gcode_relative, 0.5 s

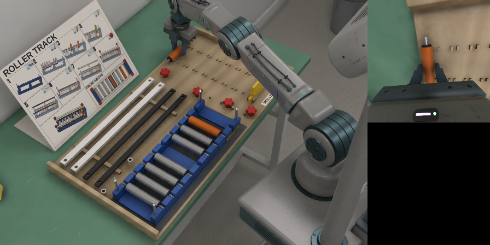R 785 -132 848, 10 2 -100, -98 -20 -10, 31. Base. Camera -303 790 2088, 50 -42 -76, -68 -73 -4

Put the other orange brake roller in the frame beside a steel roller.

G91 G1 X0.3 Y0.0 Z-0.3 A0.0 B0.1 C-0.5 S0.0
